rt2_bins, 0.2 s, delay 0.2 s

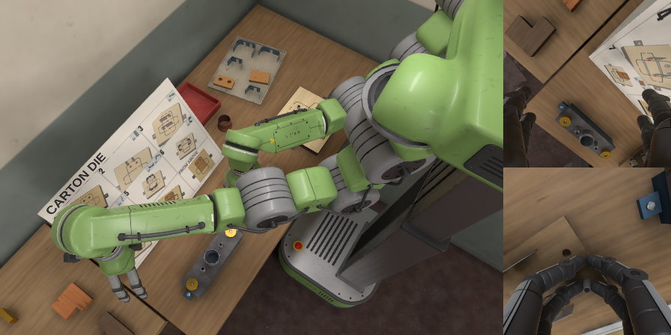R 331 259 28, 0 0 -100, 38 92 0, 0, tips 18 -9 146, 18 7 147, -18 11 147, -18 -13 147. L 402 581 164, 0 0 -100, 71 -71 0, 126, tips 18 74 147, 18 -74 147, -18 -74 147, -18 74 147. Base. Camera 95 561 979, 25 -35 -90, -82 -57 0

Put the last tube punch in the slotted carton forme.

0 128 127 139 128 128 128 255 128 129 127 128 123 126 128 123 126 128 133 126 128 128 128 128 128 128 0 128 128 128 128 128 128 128 128 128 128 128 128 128 128 128
